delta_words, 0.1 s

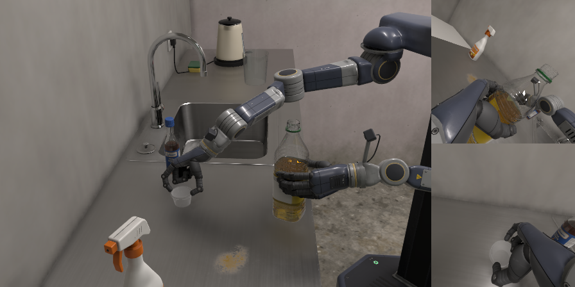R -121 694 1012, -16 86 -48, -96 -2 29, 35, tips 19 12 113, 16 80 113, 6 45 63, -10 43 56, -22 42 50. L 173 590 951, -71 17 68, 70 0 72, 74, tips 15 -4 124, 22 -93 125, 4 -93 125, -13 -92 122, -27 -89 109. Camera 729, -2 47 88, 100 4 0

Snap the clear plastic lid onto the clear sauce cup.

R down 10 near 1 tipaway 0 close 15t497507500i500493500m500500500r500500500l500500500 L left 1 down 1 tipaway 0 close 15t502457492i498527498m500514498r500506500l500501501
